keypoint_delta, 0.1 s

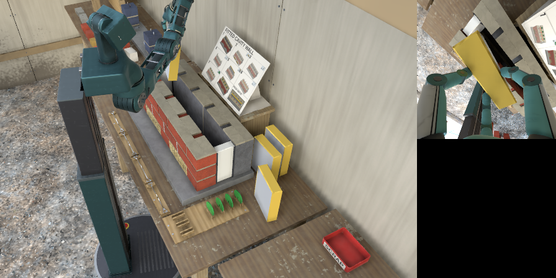R -184 953 1770, -13 99 0, 71 9 -70, 60, tips 0 -38 152, 33 19 154, -34 19 153. Base. Camera 2245, 0 68 73, 100 0 0

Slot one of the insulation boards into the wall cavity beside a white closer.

R497499499512501490491499510t500509498i480488493m511494497 B519500513
